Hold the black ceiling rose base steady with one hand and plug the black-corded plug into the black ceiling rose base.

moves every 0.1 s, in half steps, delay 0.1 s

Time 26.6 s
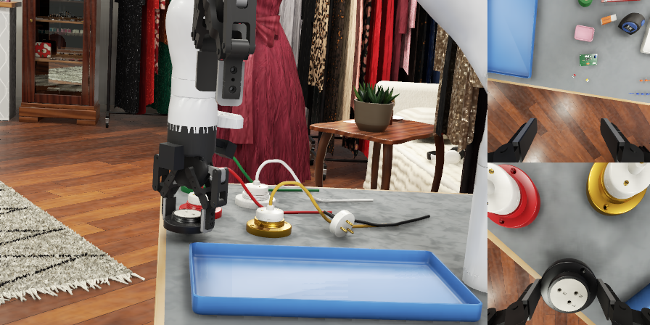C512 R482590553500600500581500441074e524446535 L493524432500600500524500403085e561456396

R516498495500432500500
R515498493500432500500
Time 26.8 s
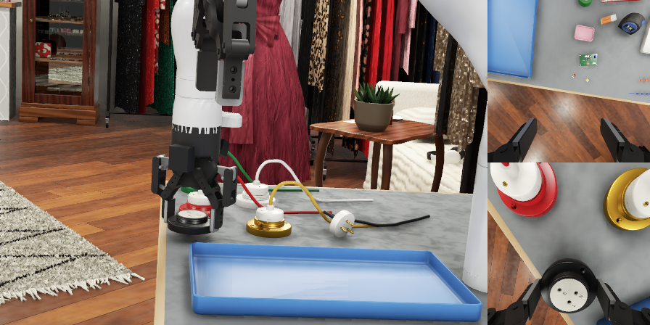C512 R483590552500600500593500464074e526446538 L493524432500600500524500403085e561456396

R515498493500432500500e517494532
R517500494500432500500
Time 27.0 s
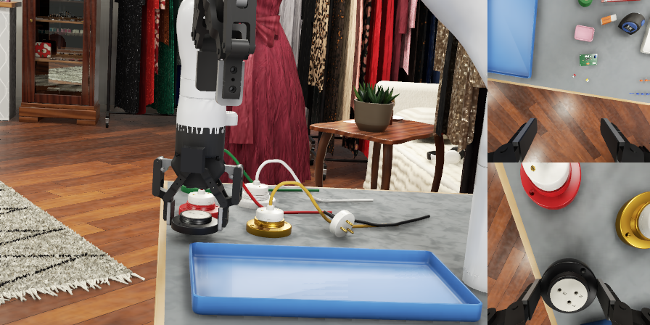C512 R485590552500600500600500490074e527445541 L493524432500600500524500403085e561456396

R516500495498432501500
R516500495498430501500
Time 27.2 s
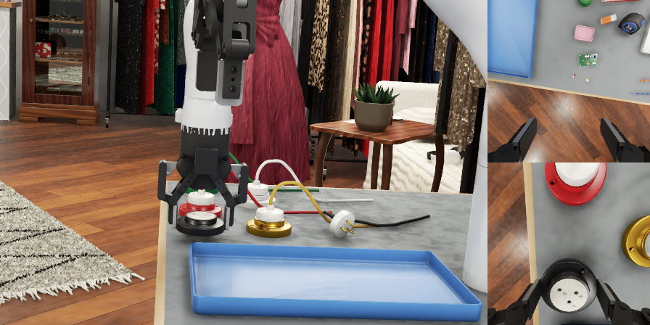C512 R487590551500600500599500517074e529444544 L493524432500600500524500403085e561456396

R517500494500430500500
R515500493500430500500
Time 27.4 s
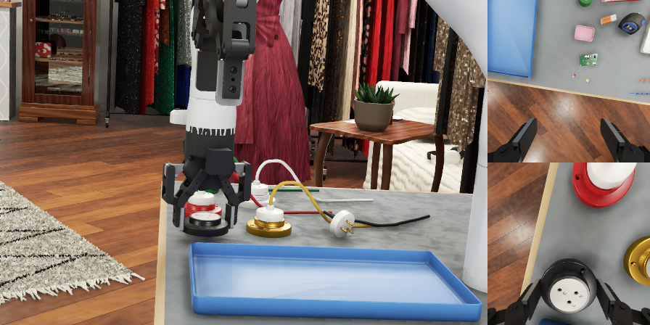C512 R489590550500600500590500543074e531444548 L493524432500600500524500403085e561456396

R517500494500428500500
R517500494500428500500
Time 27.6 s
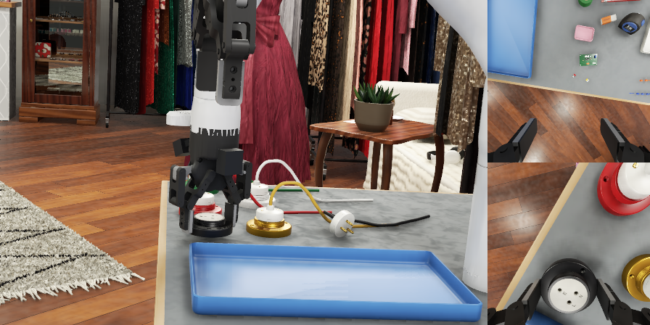C512 R491590550500600500570500572074e533444552 L493524432500600500524500403085e561456396

R517500494500430500500
R516502495500430500500e514506534
